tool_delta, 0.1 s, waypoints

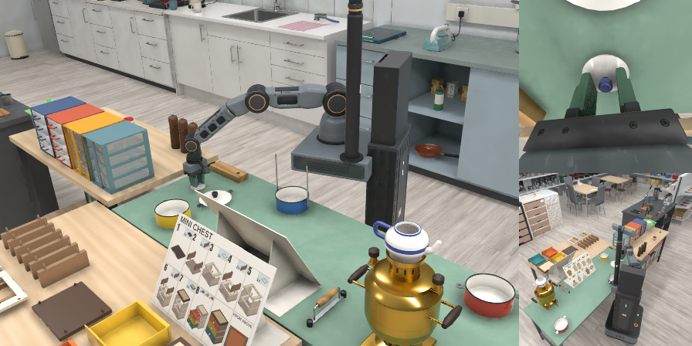R -332 1065 2048, 0 100 1, -69 1 -73, 29. Base. Camera 1816, -3 45 89, 100 6 0

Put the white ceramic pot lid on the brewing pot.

R500500500499501501471 B500500500
